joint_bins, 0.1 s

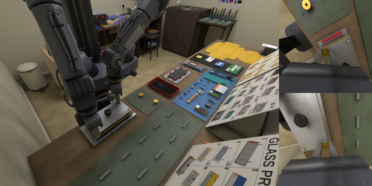R joints -13 35 -31 112 -4 32 89, 417 -287 69, 0 0 -100, 99 -15 0, 23. L joints -25 61 30 101 -54 53 -32, 334 -112 68, 0 0 -100, 85 -53 0, 23. Torso joints 511. Base. Camera 755 -376 533, -54 54 -65, 70 72 1

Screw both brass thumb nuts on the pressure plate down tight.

119 132 116 129 143 128 161 33 133 131 135 128 122 133 86 33 128 128 128 128
